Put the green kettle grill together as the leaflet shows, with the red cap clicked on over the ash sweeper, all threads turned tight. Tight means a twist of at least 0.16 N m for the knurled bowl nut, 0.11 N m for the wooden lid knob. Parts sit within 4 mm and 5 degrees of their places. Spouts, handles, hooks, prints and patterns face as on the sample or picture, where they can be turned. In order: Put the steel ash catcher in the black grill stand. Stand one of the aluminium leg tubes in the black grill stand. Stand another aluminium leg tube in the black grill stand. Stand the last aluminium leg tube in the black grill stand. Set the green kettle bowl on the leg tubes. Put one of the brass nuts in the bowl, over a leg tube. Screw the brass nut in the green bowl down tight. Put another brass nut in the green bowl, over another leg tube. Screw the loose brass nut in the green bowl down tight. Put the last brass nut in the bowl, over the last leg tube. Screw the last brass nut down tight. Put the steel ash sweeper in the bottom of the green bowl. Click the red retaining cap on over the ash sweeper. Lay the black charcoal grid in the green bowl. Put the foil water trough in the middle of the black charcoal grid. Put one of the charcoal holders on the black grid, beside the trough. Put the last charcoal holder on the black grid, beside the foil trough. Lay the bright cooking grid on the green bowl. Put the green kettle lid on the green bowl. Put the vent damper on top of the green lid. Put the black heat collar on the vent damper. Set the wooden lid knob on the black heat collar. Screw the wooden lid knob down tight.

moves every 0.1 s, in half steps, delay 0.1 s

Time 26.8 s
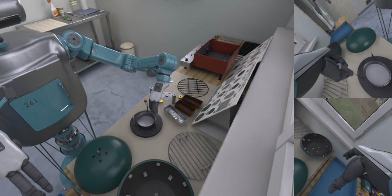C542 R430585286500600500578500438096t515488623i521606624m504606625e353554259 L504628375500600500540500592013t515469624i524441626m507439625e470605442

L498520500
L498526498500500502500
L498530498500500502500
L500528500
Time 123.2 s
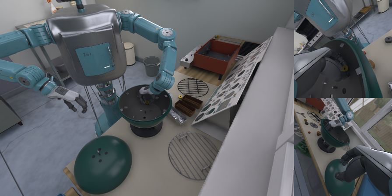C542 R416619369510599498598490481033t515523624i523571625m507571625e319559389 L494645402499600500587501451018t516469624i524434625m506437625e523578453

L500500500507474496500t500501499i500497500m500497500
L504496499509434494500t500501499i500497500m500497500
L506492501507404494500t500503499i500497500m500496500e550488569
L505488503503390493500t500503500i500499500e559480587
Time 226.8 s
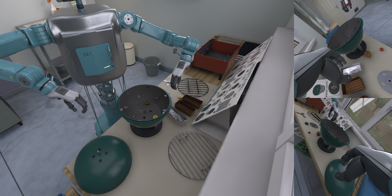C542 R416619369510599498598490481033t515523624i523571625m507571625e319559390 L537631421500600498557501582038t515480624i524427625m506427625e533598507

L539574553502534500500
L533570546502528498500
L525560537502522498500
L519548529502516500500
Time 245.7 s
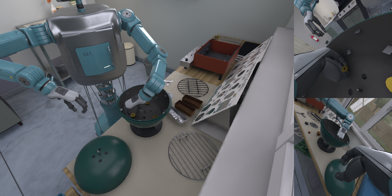C542 R416619368510599498598490481033t515523624i523571625m507571625e319559389 L475644380494600498599506512018t516469623i524435625m506436625e509599450

L500500502500502498500t500501500i500498500m500498500
L500500502502474500500t500501500i500497500m500497500
L504496501504434501500t500501500i500496500m500497500
L505492503507402503500t500501500i500498500m500497500
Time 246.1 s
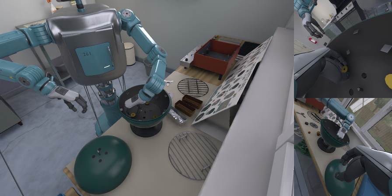C542 R416619369510599498598490481033t515523624i523571625m507571625e319559390 L476644380495600498597506522022t516470623i524433625m506433625e510600451

L503488503507392503500
L497490503505392503500m500500499e518536562
L494494501505390503500e493546543
L494498499505386505500t500501500
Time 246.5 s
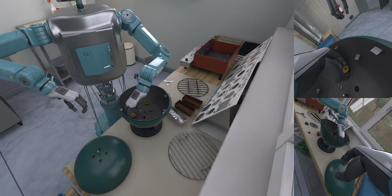C542 R416619369510599498598490481033t515523624i523571625m507571625e319559390 L475643381495600499547504588025t515471623i524431625m506431625e516609467

L495504497505386503500t500503500
L495508497507386503500t500500501i500503500m501502501
L497510497507386503500t500498501i500504500m501503501
L499510496507396503500t500498501i500504500m501504501
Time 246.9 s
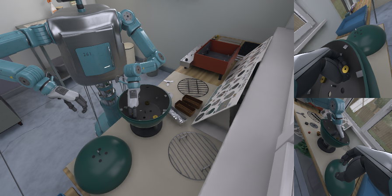C542 R416619369510599498598490481033t515523624i523571625m507571625e319559390 L475643381493600498477500597025t515472624i524432625m506432625e509616467

L502508498504432501500t500497500i500504500m500505500
L502504498504470499500t500498499i500501500m500501499
L500504500502496498500t501491497i499503499m499504498
L500502502500522498500t501484495i499506498m499506497
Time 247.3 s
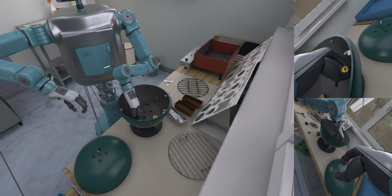C542 R416619369510599498598490481033t515523624i523571625m507571625e319559389 L475644380493600498440498580020t515470624i524436625m507434625e498620461

L501502504498562498500t501483495i499507498m499507497
L501502504495596497500t501484495i499508498m500509497
L503500503493612497500
L503500503493614497500t500485495i498509497
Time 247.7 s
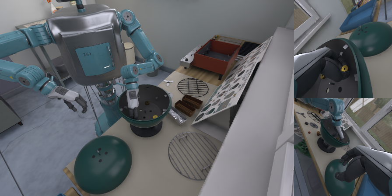C542 R416619369510599498598490481033t515523624i523571625m507571625e319559390 L475644380495600498485501599017t517467623i524436625m506435625e506618466

L502500502494612499500
L502500500494610499500t499487496
L504500499494608499500
L504500499493608497500
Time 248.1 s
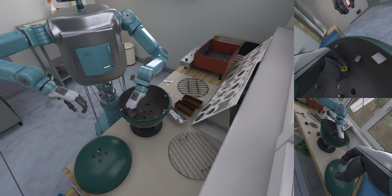C542 R416619369510599498598490481033t515523624i523571625m507571625e319559390 L475645380495600498560505580017t516467623i523436625m506434625e516609467

L502500498493610497500
L499500496494606499500
L498498498496568501500
L498498498498528500500
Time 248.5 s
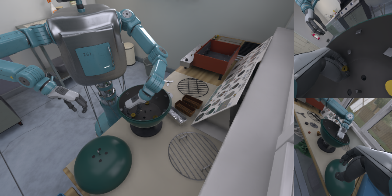C542 R416619369510599498598490481033t515523624i523571625m507571625e319559390 L475645380494600498598506518017t516468623i523436625m506435625e511601453

Li499508498
Lt498492498i500505499m500506498
hold
L498500500500502500500t499496499i500502499m500503499
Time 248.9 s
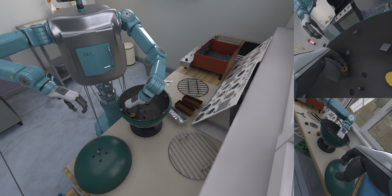C542 R416619369510599498598490481033t515523624i523571625m507571625e319559389 L475644380494600498599506513017t516469624i524437625m506435625e509600450

L500500500498510500500t500499500i499500500m500500499
L500500500498508500500t501500500i499499500m500499500
L500500500500496500500t500501500i500498500m500498500
L502500502502466500500t500501499i500497500m500497500
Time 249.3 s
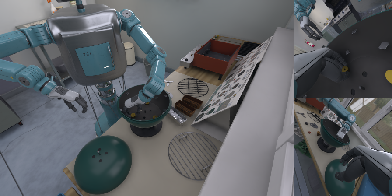C542 R416619369510599498598490481033t515523624i523571625m507571625e319559390 L475644380494600497599506509020t516470624i523436625m506434625e509599449

L504496501504426501500t500502500i500497500m500497500
L504492501507400503500t500503500i500497500m500496500
L502488502507394503500t500502500
L498490502507394505500m500499500
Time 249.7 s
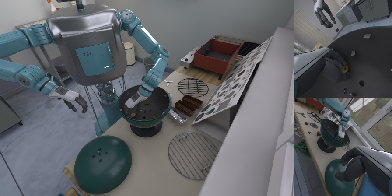C542 R416619369510599498598490481033t515523624i523571625m507571625e319559390 L476643380496600498575504566027t516472624i524431625m507430626e517605463

L495496503505394505500t500501500
L494502501505392503500t500502500
L494506499505390503500t500503500
L495508497505388503500t499497501i500503501m500505500
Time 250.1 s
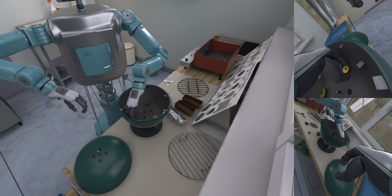C542 R416619369510599498598490481033t515523624i523571625m507571625e319559390 L475643381495600498517503598028t516474624i524431625m507430626e517609468

L499510496507386503500t499497501
L499508496507400503500t500496500i500504500m500506500
L502506498504436501500t500499499i500502499m500501499
L502504498502472500500t501494498i500503498m500503498
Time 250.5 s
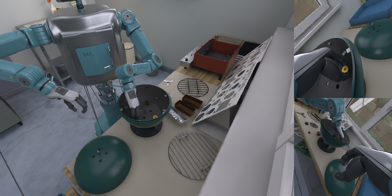C542 R416619368510599498598490481033t515523624i523571625m507571625e319559390 L474644380493600497447499585022t515471624i524434626m507434626e504617463

L502502500502498500500t501488496i499506498m500505497
L500500500500526498500
L500500502497566497500t501488497m500505499
L501502504495598497500t501488497i499506499
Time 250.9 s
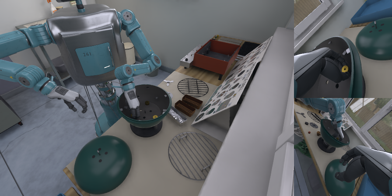C542 R416619369510599498598490481033t515523624i523571625m507571625e319559390 L475644380494600498461500592018t515469623i523435625m507436624e505617464

L501500504494612499500t501487496i499507498m499505498
L502502502494612499500t501486496i499509498m499507498
L502502502494608499500i499510497m499508497
L502500502493604497500t501485496i499511497m500508497e530448479
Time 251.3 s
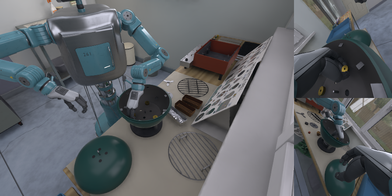C542 R416619369510599498598490481033t515523624i523571625m507571625e319559390 L475644380495600498529503596017t516468623i523435625m506436625e515611468

L502500500495604497500
L502502500496604499500
L500502498494606499500
L498500498493606497500t500489497i499509498m500506498
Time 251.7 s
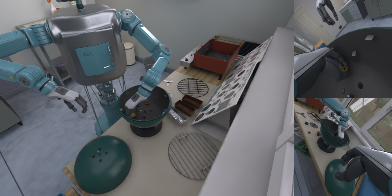C542 R416619369510599498598490481033t515523624i523571625m507571625e319559390 L476645380495600498586506550017t516467624i524435625m506436625e517602461

L498500500496580499500t500496499i500503499m500502499
L498500500498542500500t501500500i500499500m500499500
L500500502498510500500t501500500i500498500m500498500
L500500502500488498500t500501500i500497500m500498500
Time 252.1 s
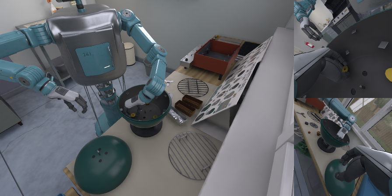C542 R416619368510599498598490481033t515523624i523571625m507571625e319559389 L475644380494600498600507506020t515470624i524434625m506435625e509597449

L502498502504450499500t500501500i500497500m500497500
L504494501506412501500t500503500i500497500m500497500
L503490503505394503500m500496500
L499490504505392503500e527540572
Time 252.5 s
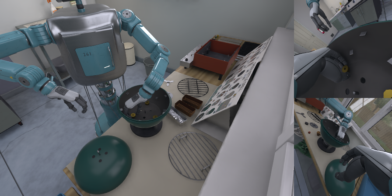C542 R416619369510599498598490481033t515523624i523571625m507571625e319559390 L476643380495600498583505555027t515472624i524431625m506430625e517602460

L497492503505392503500e496554554
L496496499505390503500t500501500m500501500e479552534
L495502497505390503500t500502500
L495508497507388503500t500499500i500501500
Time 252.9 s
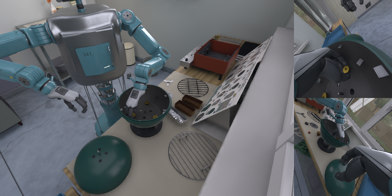C542 R416619369510599498598490481033t515523624i523571625m507571625e319559390 L475643381495600498520503598028t515473624i524430625m506430625e515612468

L495510497507386503500t500496500i500505500m500504500
L497510497507386503500m500504500
L500508498504414501500i500505500m500504500
L502504498502452500500t500501500i499500500m501500500
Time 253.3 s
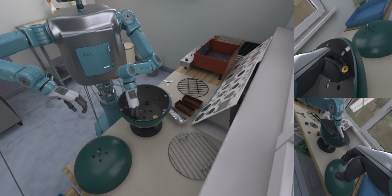C542 R416619369510599498598490481033t515523624i523571625m507571625e319559390 L475644380493600497448499586021t515470624i524435625m506433625e501619462

L502502500502484500500t500495499i499502499m500503499
L502502500502506500500t501487496i499505498m500505498
L500502500500542498500t501485495i499507498m499507497
L501502504495582497500t501488497m500505498
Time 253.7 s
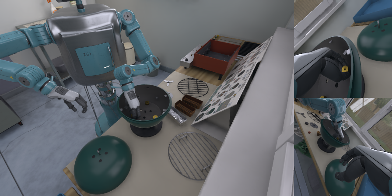C542 R416619369510599498598490481033t515523624i523571625m507571625e319559390 L475645380494600498452499588018t516468624i524436625m506435624e501619463

L501500504493606497500t501488496m500506498
L503500503493614497500t500486496i499508498m500507498
L502500502493614497500t500485495i499509497m500509497
L502500502494610499500
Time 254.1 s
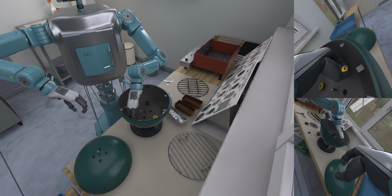C542 R416619369510599498598490481033t515523624i523571625m507571625e319559390 L475645380495600498528503596017t516467623i524435625m506434625e515612468

L502500500494608499500
L502500500494608499500
L502500498493610497500
L500500498493612497500
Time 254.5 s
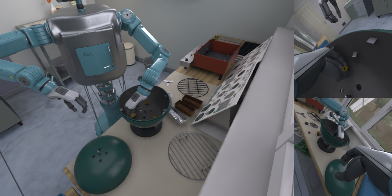C542 R416619369510599498598490481033t515523624i523571625m507571625e319559390 L476645380495600498587505549017t516467623i524436625m506434625e515604459

L498498498494590499500
L496498499496546501500
hold
hold
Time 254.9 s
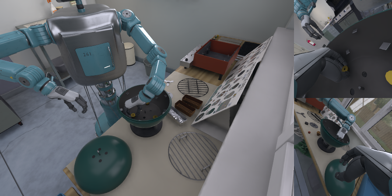C542 R416619369510600498598490481033t515523624i523571625m507571625e319559389 L475645380494600498599506510017t515468623i524437624m506435625e509599450

hold
L498500500500506500500t500488497i499505499m500506498
L500500500500512498500t500496499i500502500m500502499
L500500500500504498500t500501500i500499500m500499500
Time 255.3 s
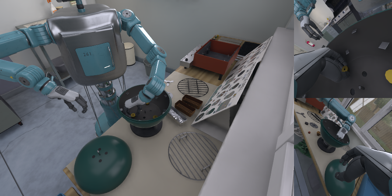C542 R416619369510599498598490481033t515523624i523571625m507571625e319559390 L475645380494600498600506507017t515468624i524437625m506435625e509599449

L500500502500484500500t500501500i500499500m500499500
L502496502502446502500t500502500i500498500m500498500
L504492501504410501500t500502500i500497500m500497500
L502490502507394503500t500503500i500497500
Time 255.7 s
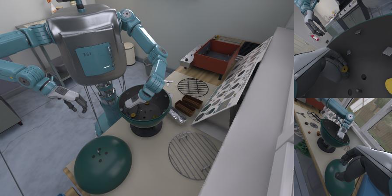C542 R416619369510599498598490481033t515523624i523571625m507571625e319559390 L476644380495600498592505540023t515471624i524433625m506432626e514603457

L500490502505392503500m500498499
L497492503505394503500
L494496501505394505500t500502500
L494502499505392505500t500503500i500499500
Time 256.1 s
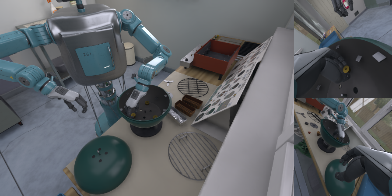C542 R416619369510599498598490481033t515523624i523571625m507571625e319559390 L476642381495600498547504588026t515473624i524432625m506430625e518606466

L495508497507388503500t500500501i500500501m500500501
L497510497507388503500t500497501i500504501m500504501
L499510496507390503500
L500508498504418501500t500496500i500505500m500505500
